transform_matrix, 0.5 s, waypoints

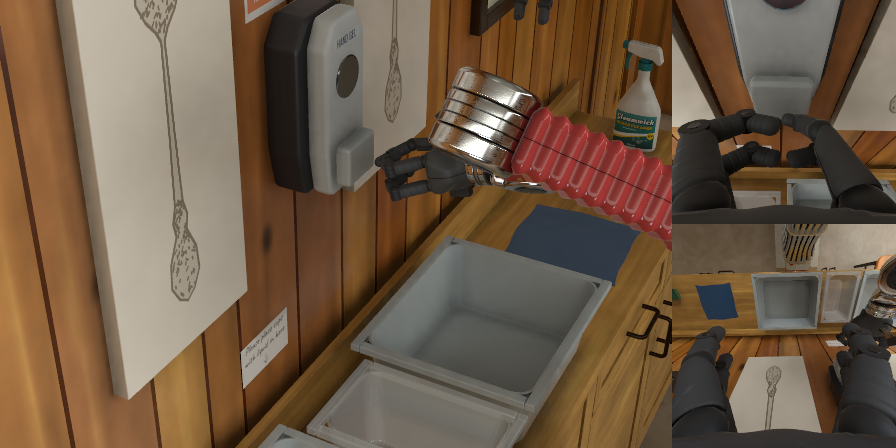R 445 -158 1548, 0 0 -100, 0 100 0, 126, tips 18 -74 147, 18 74 147, -18 74 147, -18 -74 147. L 596 77 1341, 97 -1 -26, -1 -100 0, 0, tips 1 5 149, 18 -12 108, -18 -11 108, -18 11 108. Camera -64 1363 2141, 42 -73 -53, -87 -49 -1
right matrix: -1.000 0.000 -0.003 0.445 0.000 1.000 0.000 -0.158 0.003 0.000 -1.000 1.548; gripper: 0.126; thumb: 0.018 -0.074 0.147; index: 0.018 0.074 0.147; middle: -0.018 0.074 0.147; ring: -0.018 -0.074 0.147
left matrix: 0.257 -0.006 0.966 0.596 0.002 -1.000 -0.006 0.077 0.966 0.003 -0.257 1.341; gripper: 0.000; thumb: 0.001 0.005 0.149; index: 0.018 -0.012 0.108; middle: -0.018 -0.011 0.108; ring: -0.018 0.011 0.108

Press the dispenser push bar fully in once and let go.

right matrix: -1.000 0.000 -0.001 0.445 0.000 1.000 0.000 -0.157 0.001 0.000 -1.000 1.548
left matrix: 0.257 -0.004 0.966 0.502 0.003 -1.000 -0.005 0.077 0.966 0.004 -0.257 1.341; thumb: 0.000 0.001 0.147; index: 0.018 -0.012 0.109; middle: -0.018 -0.011 0.109; ring: -0.018 0.012 0.108
